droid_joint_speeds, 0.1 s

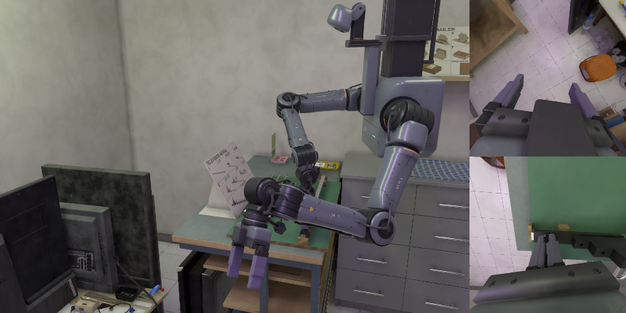R joints 89 -1 -123 105 -58 -9 14, 317 18 81, 0 0 -100, -1 -100 0, 8. L joints 21 29 17 90 8 -98 -1, 525 622 243, 21 42 -88, 53 -81 -27, 94. Torso joints 538. Base. Camera 473 1399 769, 8 -96 -28, -100 -8 -2

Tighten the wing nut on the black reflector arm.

[-0.22, 0.14, 0.25, -0.03, -0.28, -0.14, 1.95, 0.91, 0.00, 0.00, 0.00, 0.00, 0.00, 0.00, 0.00, 0.00, -0.002, 0.000, 0.000, 0.00]
